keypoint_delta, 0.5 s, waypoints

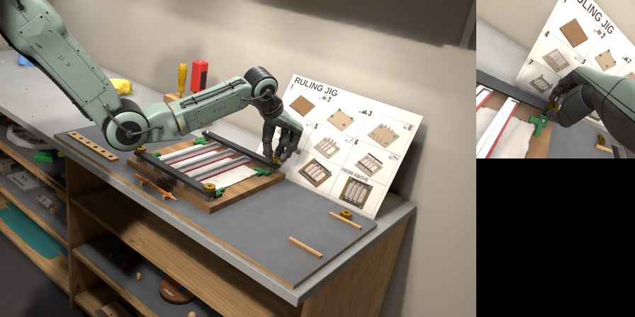R 175 563 1258, 0 100 1, 77 0 64, 21, tips 19 33 148, 30 73 150, 8 74 150, -14 52 68. Base. Camera 1406, 5 42 91, 99 -12 0

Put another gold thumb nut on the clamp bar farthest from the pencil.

R501501501506500524495500472t501513497i499493498m500495499r500500500 B500500500
